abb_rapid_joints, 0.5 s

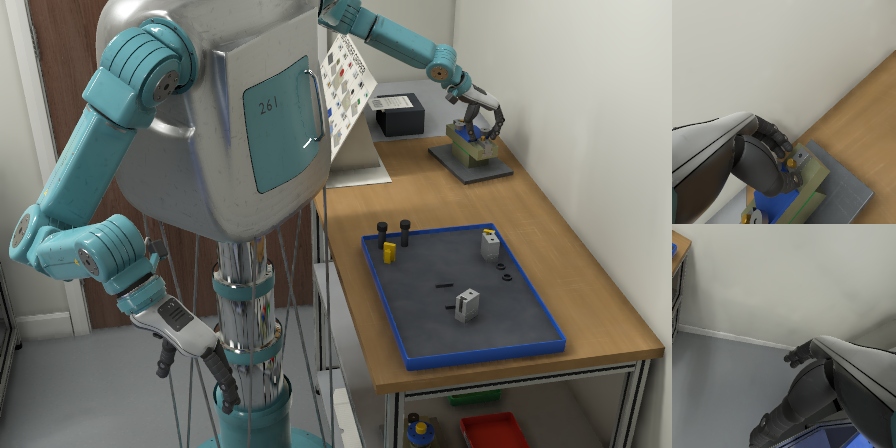R joints -22 29 46 124 53 -83 -15, 287 -482 1093, 0 0 -100, 100 0 0, 96, tips 15 -12 123, 21 106 124, 4 106 125. L joints -45 55 27 78 46 -27 31, 219 706 958, 1 6 -100, -74 -67 -4, 33, tips 15 -23 125, 24 -71 126, 6 -71 125. Torso joints 513. Base. Camera 910 -1150 1888, -44 73 -52, 86 51 -1
T_ROB_R: MoveAbsJ [-22.3,29.0,46.0,123.7,52.9,-83.1,-14.9], vmax, fine, tool0;
T_ROB_R: g_MoveTo 96.0;
T_ROB_R: Set_thumb [15.0,-12.0,123.1];
T_ROB_R: Set_index [21.2,105.6,124.3];
T_ROB_R: Set_middle [4.0,106.3,125.3];
T_ROB_L: MoveAbsJ [-45.0,55.2,27.4,78.3,45.7,-26.7,31.2], vmax, fine, tool0;
T_ROB_L: g_MoveTo 32.8;
T_ROB_L: Set_thumb [14.6,-23.4,124.6];
T_ROB_L: Set_index [24.0,-71.2,125.6];
T_ROB_L: Set_middle [6.5,-71.3,125.3];
Set_torso [512.8];
Set_base [0.0,0.0,0.0];

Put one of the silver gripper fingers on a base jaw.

T_ROB_L: MoveAbsJ [-46.8,55.0,29.9,80.9,45.0,-28.7,32.1], vmax, fine, tool0;
T_ROB_L: g_MoveTo 35.6;
T_ROB_L: Set_thumb [14.7,-21.9,124.5];
T_ROB_L: Set_index [24.0,-72.1,125.6];
T_ROB_L: Set_middle [6.5,-72.4,125.3];
